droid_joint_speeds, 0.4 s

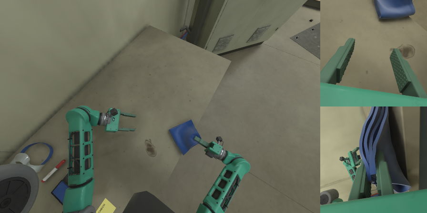R joints 14 -16 38 58 123 -127 33, 403 -101 887, 1 98 -17, -2 -17 -98, 10. L joints 42 -54 32 122 101 -128 140, 274 222 957, 46 -67 -58, -82 -57 0, 66. Torso joints 343. Base. Camera 246 31 1540, 30 20 -93, 55 -83 0

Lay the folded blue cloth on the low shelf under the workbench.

[-0.25, -0.68, 0.43, 0.94, -0.71, 0.71, 0.45, 1.00, 0.00, 0.00, 0.00, 0.00, 0.00, 0.00, 0.00, 0.36, 0.000, 0.000, 0.000, 0.000]
